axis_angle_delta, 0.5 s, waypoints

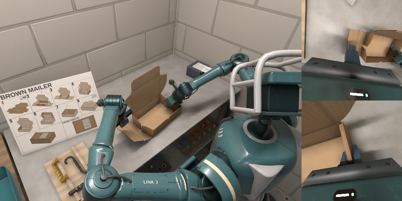R 536 -99 19, 53 4 -85, 5 -100 -2, 11. L 487 246 138, 25 -22 -94, 7 -97 24, 0. Base. Camera -59 533 825, 57 -48 -67, -65 -76 0

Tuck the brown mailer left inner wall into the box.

right position: 0.1 0.0 -1.8; rotation: -0.42 -0.81 -0.40 1.7; gripper: 1.0
left position: -0.3 2.3 -6.8; rotation: -0.99 0.03 0.13 12.9
base: 0.0 0.0 0.0
